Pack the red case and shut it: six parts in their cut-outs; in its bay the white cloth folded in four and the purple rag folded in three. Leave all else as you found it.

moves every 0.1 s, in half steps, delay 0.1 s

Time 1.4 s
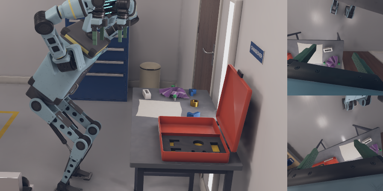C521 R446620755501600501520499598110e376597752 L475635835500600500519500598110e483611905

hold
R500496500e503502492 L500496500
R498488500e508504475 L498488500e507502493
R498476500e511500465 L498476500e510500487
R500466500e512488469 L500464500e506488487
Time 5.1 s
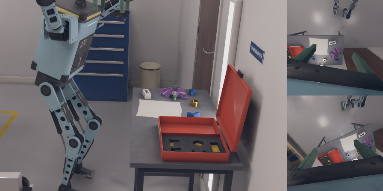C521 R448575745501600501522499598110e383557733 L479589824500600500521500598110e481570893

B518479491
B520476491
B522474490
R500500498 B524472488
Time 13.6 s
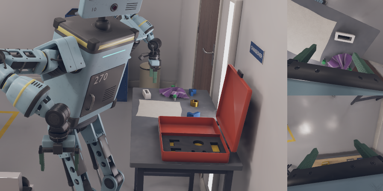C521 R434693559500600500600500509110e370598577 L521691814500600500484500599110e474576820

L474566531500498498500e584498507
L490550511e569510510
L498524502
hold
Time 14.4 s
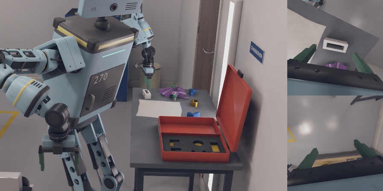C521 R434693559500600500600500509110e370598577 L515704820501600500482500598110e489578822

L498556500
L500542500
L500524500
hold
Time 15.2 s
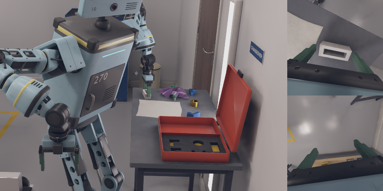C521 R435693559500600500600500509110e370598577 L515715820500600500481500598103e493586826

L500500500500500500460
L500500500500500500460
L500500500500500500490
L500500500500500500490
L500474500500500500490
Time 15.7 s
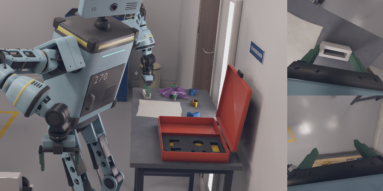C521 R435693559500600500600500509110e370598577 L515715820500600500481500598088e493586826

L500430500e501428466
L512408484
L537416453
L561444426500502502500
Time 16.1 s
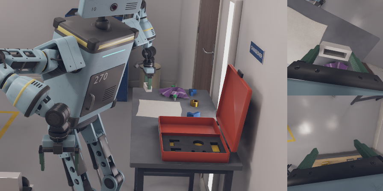C521 R434693559500600500600500509110e370598577 L519699815500600500481500598088e492571818

L577478410500504502500e532508500
L585498399500504500500e548538517
L583500394498504498500e558552518
L579498392498504498500e564560517
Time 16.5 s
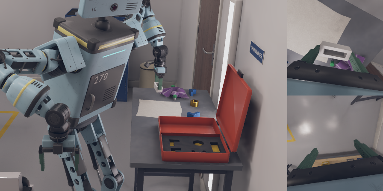C521 R435693559500600500600500509110e370598577 L538696791500600500484500599088e502577820

L578500392500504500500e575572514
L576500389500504500500e582584509
L572500387500504500500e587596500
L568500384500504500500e590608490
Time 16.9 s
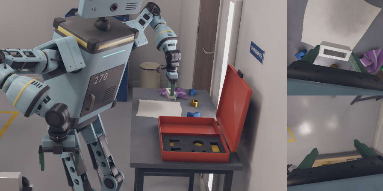C521 R435693559500600500600500509110e370598577 L555696766499600500487499599088e520595822

L567500382500504498500e590622476
L565498382498506498500
L561500381
L559498379500504500500
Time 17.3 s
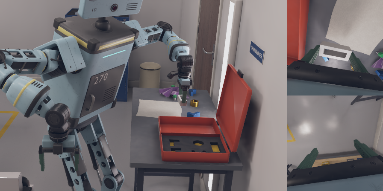C521 R435693559500600500600500509110e370598577 L567696744500600500489500599088e539622813

L555502376500504500500
L552500374500506498500e568594388
L548500371e561568379
L544500371500504498500
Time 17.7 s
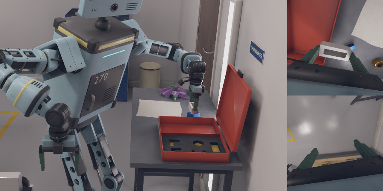C521 R435693559500600500600500509110e370598577 L579696716500600500492500600088e554643789

L540500372500504500500
L538500370498504500500
L536500370498504498500
L532500369498504498500
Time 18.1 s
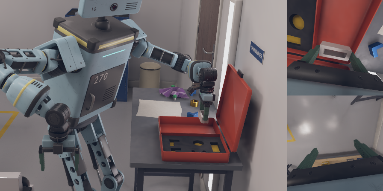C521 R435693559500600500600500509110e370598577 L587696688500600500495500600088e562649761

L530502367498504500500
L528502369500504500500
L523502374500504498500
L519510390498504498500
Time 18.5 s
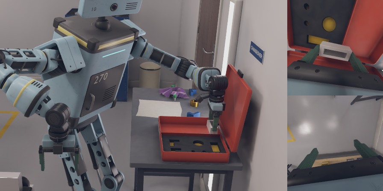C521 R435693559500600500600500509110e370598577 L593696660499600501497499600088e562646730

L515534423
L510548459498502498500
L506532485
hold
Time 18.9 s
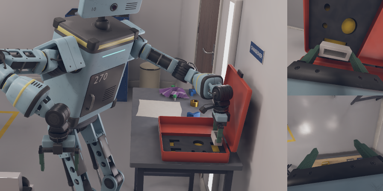C521 R435693559500600500600500509110e370598577 L595703649500600501499499600088e558645716

hold
hold
hold
L494518499
L490534499500498500500
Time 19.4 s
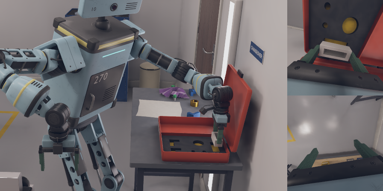C521 R435693559500600500600500509110e370598577 L595703649500600500499500600088e558645717

L496534499
L506524501
L506518501
L502512500
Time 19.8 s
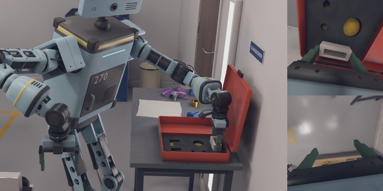C521 R435693559500600500600500509110e370598577 L594710649500600500498500600088e556648715

hold
hold
hold
L500510500
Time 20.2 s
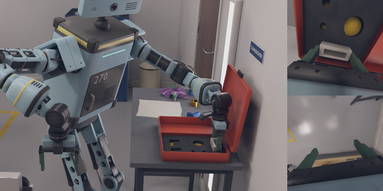C521 R435693559500600500600500509110e370598577 L594711649500600500498500600088e556648715

L500520500
L500516500
hold
hold
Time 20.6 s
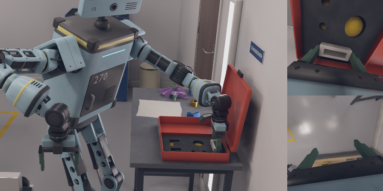C521 R434693559500600500600500509110e370598577 L594713649500600500498500600088e556648715

L500506502500500500518
hold
hold
hold
R500500500 L500476500
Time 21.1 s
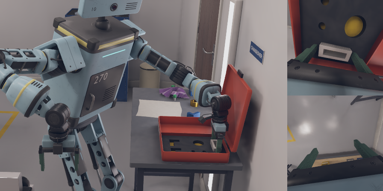C521 R435693559500600500600500509110e370598577 L594713649500600500498500600106e556649715

L500434502
L498414526
L495428564500502500500e531498581
L494458600500504502500
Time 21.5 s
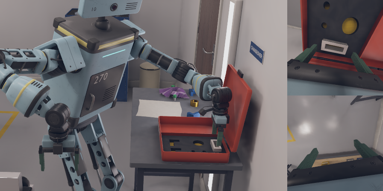C521 R434693559500600500600500509110e370598577 L594700653501600500498500600106e561646725

L496482621500506502500
L494496628502506502500
L492502630502506502500
L492502630500506500500
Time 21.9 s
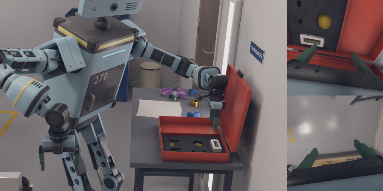C521 R435693559500600500600500509110e370598577 L593696681500600500503500600106e564648753

L494502630500506500500
L494502630502506502500
L492502628502506502500
L492502628500506502500
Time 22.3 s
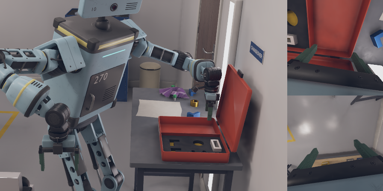C521 R435693559500600500600500509110e370598577 L592696706500600500507500600106e559644780

L492502628500506502500
L495500626500506500500
L495500626502504500500
L495500626502504500500
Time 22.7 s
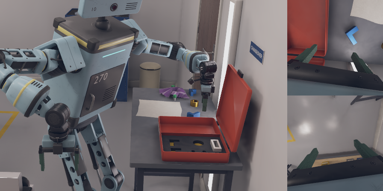C521 R435693559500600500600500509110e370598577 L590696734500600500512500599106e548633802

L495500626500506500500
L493500626500506502500
L493500626500506502500
L495502626500506500500
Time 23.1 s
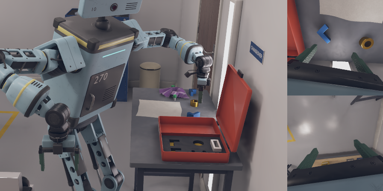C521 R434693559500600500600500509110e370598577 L589696762500600500516500599106e535617816

L495504626500504500500
L496516604500504500500
L498538570
L499540536
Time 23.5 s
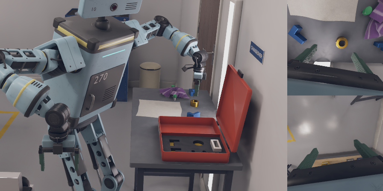C521 R434693559500600500600500509110e370598577 L588699786500600500519500598106e529607820

L500520512
hold
hold
L500500500
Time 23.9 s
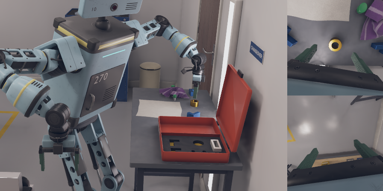C521 R435693559500600500600500509110e370598577 L588703789500600500520500598106e529607820

hold
L500514500500500500470
L500536500
L502548500
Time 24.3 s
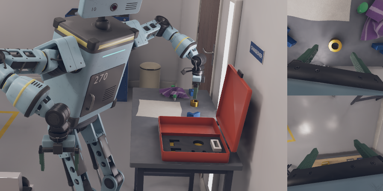C521 R434693559500600500600500509110e370598577 L587707789500600500520500598085e530609819

L502546500
L500540500
L500534502
L500524500
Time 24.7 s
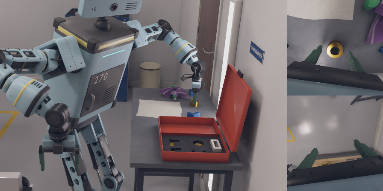C521 R435693559500600500600500509110e370598577 L588716789500600500520500598076e533614818

hold
L500502500
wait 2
L500500500500500500460
L500500500500500500460
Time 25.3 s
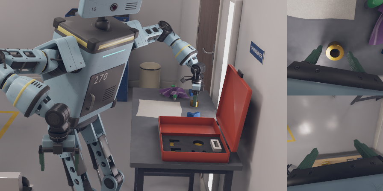C521 R435693559500600500600500509110e370598577 L588717790500600500520500598076e533615818

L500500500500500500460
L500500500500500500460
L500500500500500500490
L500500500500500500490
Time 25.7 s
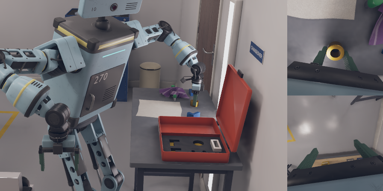C521 R435693559500600500600500509110e370598577 L588717790500600500520500598050e533615818

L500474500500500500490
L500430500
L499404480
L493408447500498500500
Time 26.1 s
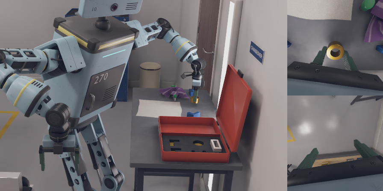C521 R435693559500600500600500509110e370598577 L588705788500600500520500598050e530608819

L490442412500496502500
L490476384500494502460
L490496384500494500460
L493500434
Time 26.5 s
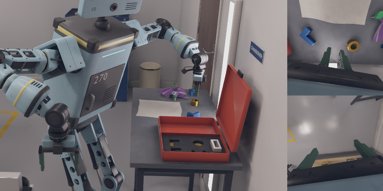C521 R435693559500600500600500509110e370599577 L586697766500600500516500599011e534614817

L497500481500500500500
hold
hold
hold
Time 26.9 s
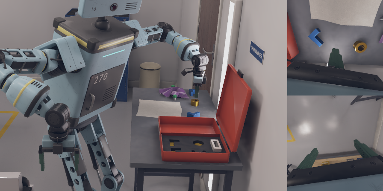C521 R434693559500600500600500509110e370598577 L585697763500600500516500599000e535616816

L505500549500502500540
L512500601500504500540
L513502623500504500540
L512508615500504500540
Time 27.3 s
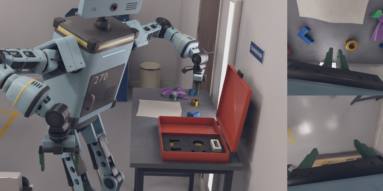C521 R434693559500600500600500509110e370598577 L587697781500600500518500598029e530607819

L509528582500504500540
L506544545500502500533
L503534519
hold
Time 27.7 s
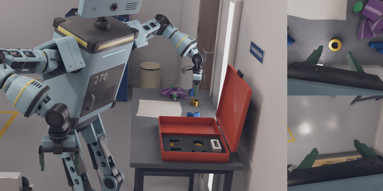C521 R435693559500600500600500509110e370598577 L589704793500600500520500598076e529606819

hold
hold
hold
L501532496
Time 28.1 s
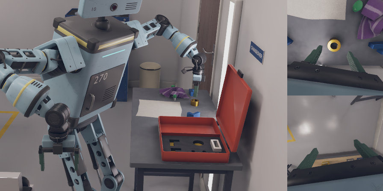C521 R435693559500600500600500509110e370598577 L589704793500600500520500598076e529606819

L501562494
L499564494
L500548498
L500526500
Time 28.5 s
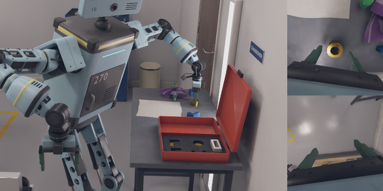C521 R435693559500600500600500509110e370598577 L589716792500600500520500598076e533614818

hold
hold
hold
L500500500500500500460
L500500500500500500460
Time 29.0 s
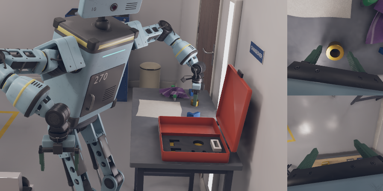C521 R435693559500600500600500509110e370598577 L589717792500600500520500598074e533614818

L500500500500500500460
L500500500500500500460
L500500500500500500490
L500500500500500500490
L500474500500500500490
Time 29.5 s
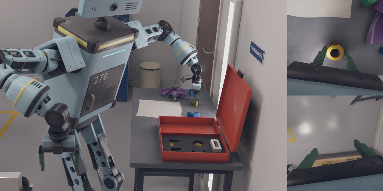C521 R435693559500600500600500509110e370598577 L589717792500600500520500598050e533614818

L498430498
L499404478
L494410443500498500500
L488440408500496500500
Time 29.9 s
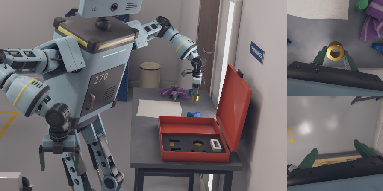C521 R435693559500600500600500509110e370598577 L588702789500600500519500598050e530606819

L488472381500494500500
L488494365500494502500
L487500363500494502500
L486500365500494500500
